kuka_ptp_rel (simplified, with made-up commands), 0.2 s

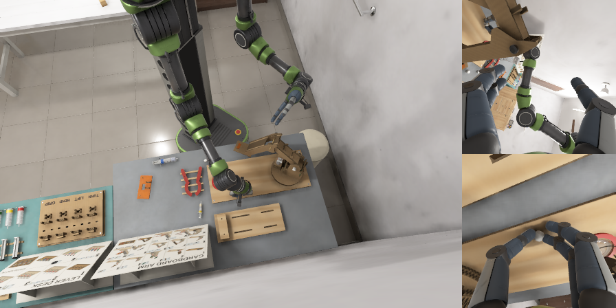R joints 26 7 72 38 -61 109, 513 -365 830, 0 0 -100, -85 -53 0, 13, tips 0 -14 146, 12 19 147, -12 12 146. L joints -8 3 84 123 -75 94, 493 -68 1132, 0 -99 -14, 25 -14 96, 106, tips 0 62 146, 12 -61 147, -12 -61 147. Torso joints 780. Base. Camera 657 -621 2096, -22 29 -93, 81 58 -1

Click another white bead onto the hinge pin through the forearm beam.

R: GRIP(0.0)
R: SET_thumb({thumb_x 0.0, thumb_y 1.0, thumb_z -0.4})
L: GRIP(106.2)
